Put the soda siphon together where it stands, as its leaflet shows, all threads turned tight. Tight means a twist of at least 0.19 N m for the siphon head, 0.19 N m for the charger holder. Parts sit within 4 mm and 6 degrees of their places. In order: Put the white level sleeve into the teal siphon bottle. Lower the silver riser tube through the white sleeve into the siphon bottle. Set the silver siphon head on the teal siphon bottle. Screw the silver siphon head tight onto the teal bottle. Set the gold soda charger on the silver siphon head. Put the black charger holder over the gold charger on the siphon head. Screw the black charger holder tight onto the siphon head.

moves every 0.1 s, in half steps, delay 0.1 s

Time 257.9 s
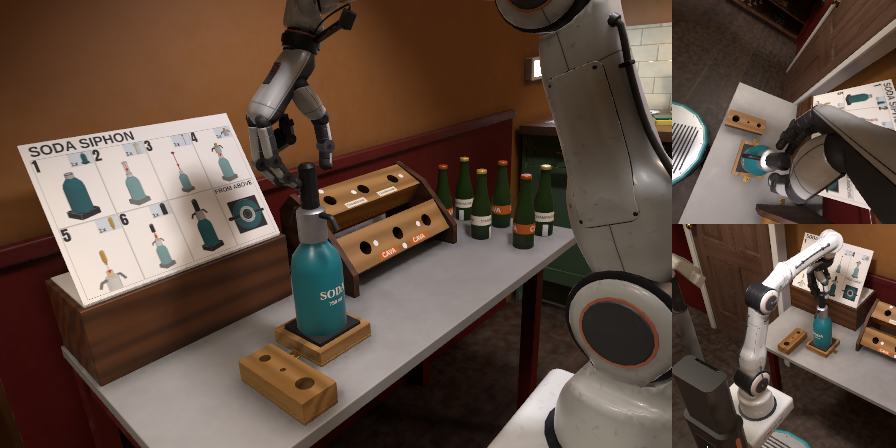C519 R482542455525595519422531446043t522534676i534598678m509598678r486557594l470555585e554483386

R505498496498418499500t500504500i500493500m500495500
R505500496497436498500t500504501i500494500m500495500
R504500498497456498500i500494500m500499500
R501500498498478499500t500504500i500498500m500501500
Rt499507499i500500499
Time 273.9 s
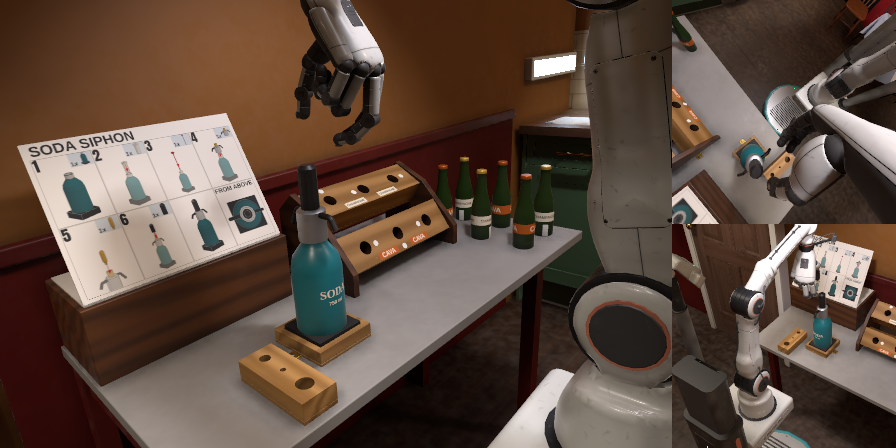C519 R491521446457587525577550460058t521527677i534606678m509607678r486557594l469555585e564479372

hold
hold
hold
hold
hold
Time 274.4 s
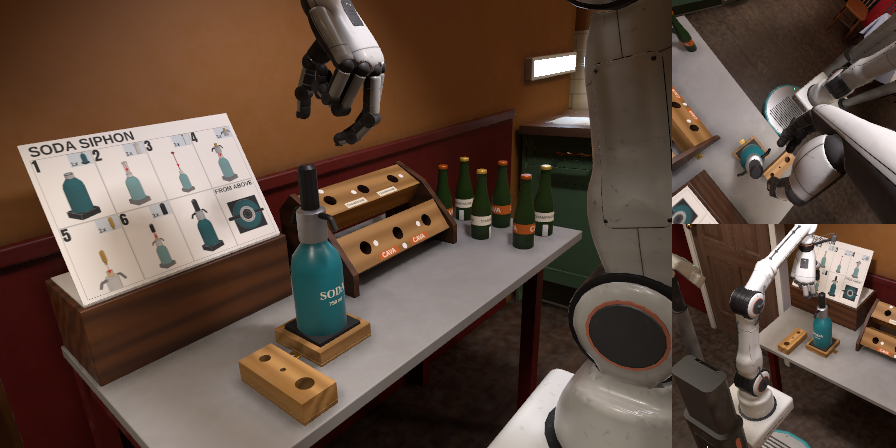C519 R491521446457587525577550460058t521527677i534606678m509607678r486557594l470555585e564479372

hold
hold
hold
hold
hold
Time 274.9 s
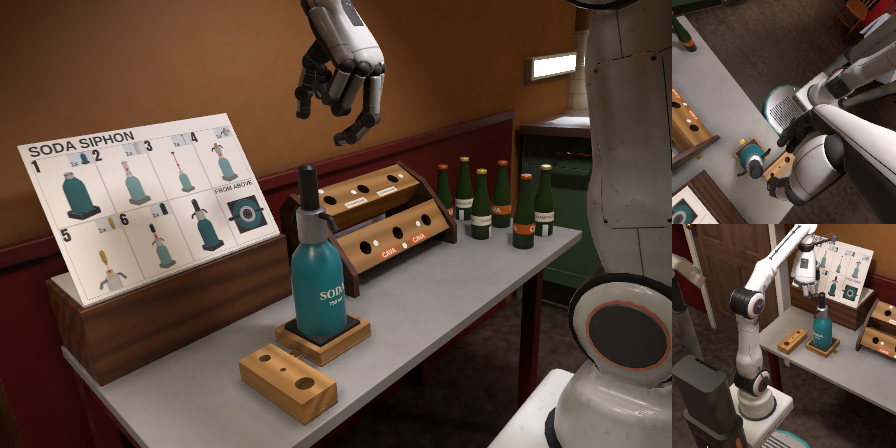C519 R491521446457587525577550460058t521527677i534606678m509607678r486557594l470555585e564479372

done
